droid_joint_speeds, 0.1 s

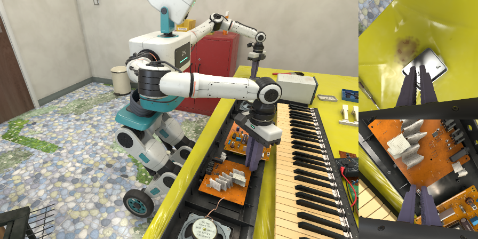R joints 107 54 -110 78 -79 85 158, 528 -389 37, 1 0 -100, -69 72 -1, 11. L joints -44 120 19 71 121 -72 139, 457 561 28, 0 0 -100, 55 83 0, 8. Torso joints 192. Base. Camera 506 -974 516, -32 81 -50, 93 36 0

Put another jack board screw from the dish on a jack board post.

[0.00, 0.00, 0.00, 0.00, 0.00, 0.00, 0.00, 0.91, -0.09, 0.00, 0.00, 0.00, 0.01, 0.08, 0.03, 0.93, 0.000, 0.000, 0.000, 0.00]
